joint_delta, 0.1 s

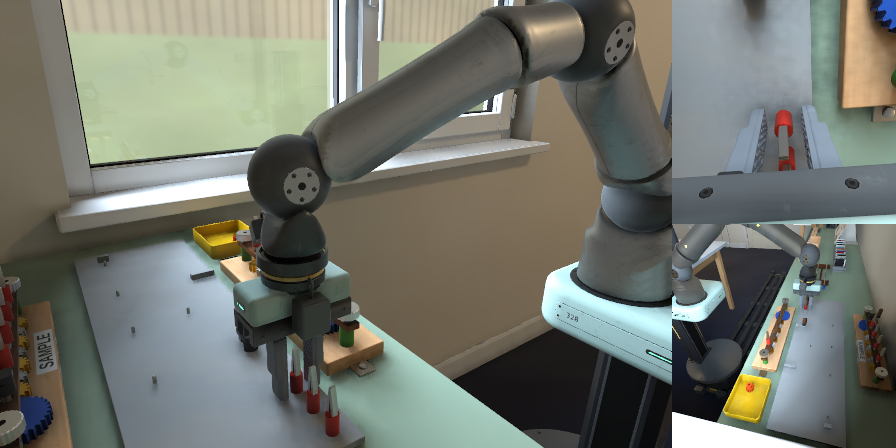R joints -7 46 -18 72 14 63 78, 672 -35 822, 0 0 -100, -100 -1 0, 28. Torso joints 386. Camera 863 333 1143, -52 -79 -33, -84 55 0

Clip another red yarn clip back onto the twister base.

R500500500500500500500472
